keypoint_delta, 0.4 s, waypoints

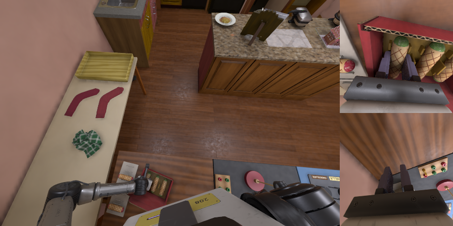R 117 699 -333, -3 100 1, 35 0 94, 20. L -165 916 -154, 0 100 0, 93 0 -36, 28. Base. Camera 1805, 0 93 36, 100 0 0

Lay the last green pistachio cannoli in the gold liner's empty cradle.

L500502500505500498495500502 B500500500
